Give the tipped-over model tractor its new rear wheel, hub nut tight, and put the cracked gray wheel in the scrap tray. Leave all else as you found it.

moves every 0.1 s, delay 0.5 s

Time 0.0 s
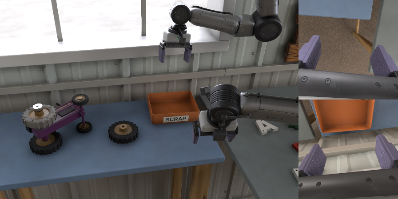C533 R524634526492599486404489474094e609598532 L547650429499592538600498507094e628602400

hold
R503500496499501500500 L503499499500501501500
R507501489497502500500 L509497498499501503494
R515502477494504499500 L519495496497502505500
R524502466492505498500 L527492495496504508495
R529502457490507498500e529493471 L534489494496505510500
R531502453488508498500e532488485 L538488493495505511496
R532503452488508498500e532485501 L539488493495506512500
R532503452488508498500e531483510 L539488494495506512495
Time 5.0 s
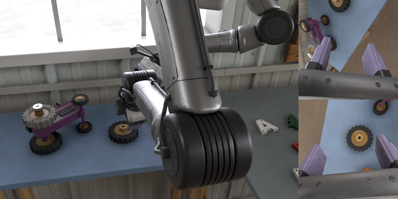C533 R483637477437572470457499590094e587580470 L477630430485584552526554420061e503569329

B536541429
B531539433
B527537438
B522534443
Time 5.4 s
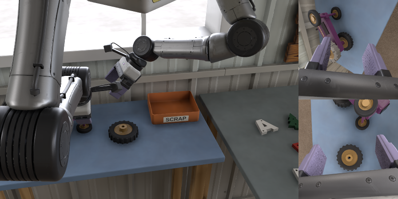C533 R464637480432572484477500597094e569580454 L449630435496584554509554416061e460569330

B518531447
B514528453
B511524460
B509520466
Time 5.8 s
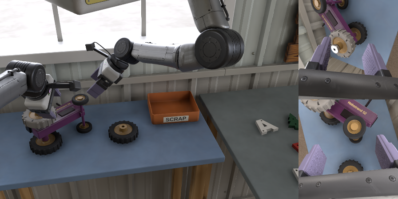C533 R448637482431572501500499600094e540580431 L423630442509584554489554417061e403569340

B506516472
B504513479
B503509486
B502504492
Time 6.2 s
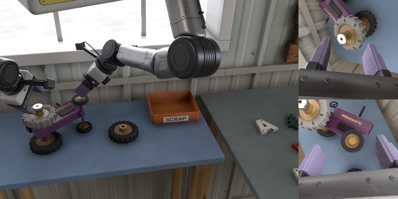C533 R441637482431572510513499599094e527580421 L411630446516584552478554419061e380569347

hold
hold
hold
hold
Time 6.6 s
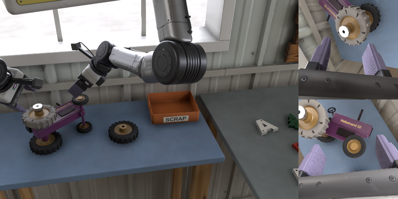C533 R438637482432572515521500598094e518580414 L405630449520584550472554421061e365569353

hold
hold
R499512504500502500494 L500500500505519511500
R498523507500505500487 L500500500509537522500
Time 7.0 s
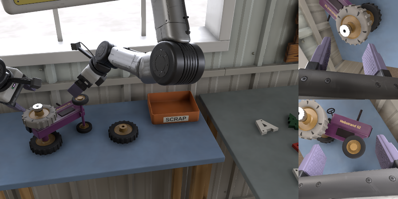C533 R438637483432572516522499598094e516580413 L405630449521584550471554421061e362569354

R495526507 L498500501511543526500
R494525504499502500482 L500500500511544526500
R494522503 L500500500511544526500
R494517503 L500500500511544527500
R497510501 L500500500511544527500
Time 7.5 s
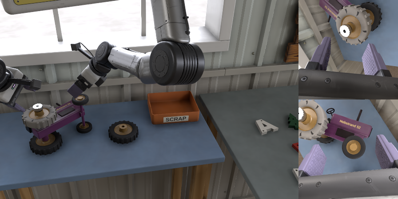C533 R438641484433572517524499597094e515582414 L405630449521584550451553431061e356569358

L501500500511545526500e477497524
L500500500510544526500
L499500500510544526500
L500500500511544526500
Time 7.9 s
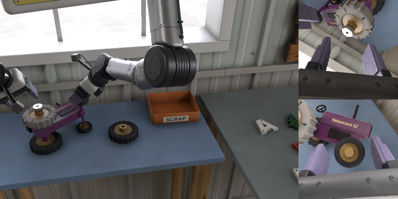C533 R435651486433572519527500596076e512585418 L404630449520584551405530489061e344568367

L500500500511544526500
L500500500511544526500
L500500500511544526500
L500500500511544527500
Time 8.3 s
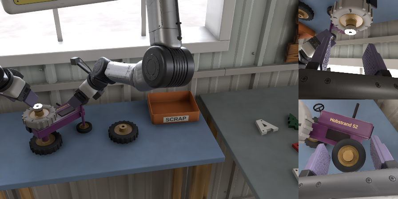C533 R434653486433572519527500596076e511585419 L405630449520584550412493547061e337567374

L501500500511544527500
L501500501511544526500e489498522
L500500501511545526500
L499500501511545527500
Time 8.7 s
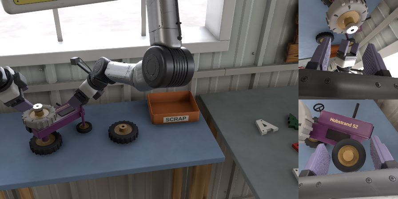C533 R434653486433572519527500596076e511585419 L405630449521584550469457585061e331566382

L500500499510544526500
R500500500 L501500500511544526500
L500500501511544526500
L500500500511544527500
